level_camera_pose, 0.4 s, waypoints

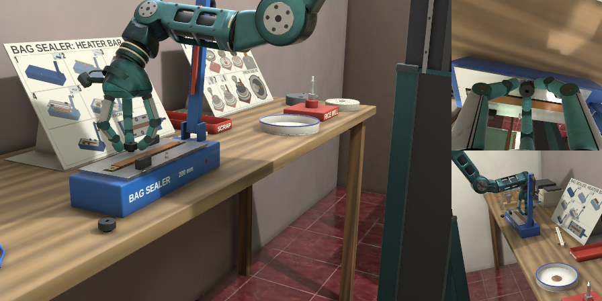R -186 242 962, 1 100 0, 72 0 69, 31, tips 0 -25 152, 21 12 152, -20 12 151. Base. Camera 326, 0 26 97, 100 0 0
R454560491501600500572500569031t500500500i500500500m500500500 B500500500

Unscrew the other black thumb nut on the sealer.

R454561490500600500600500492025t500504501i497498501m503498502
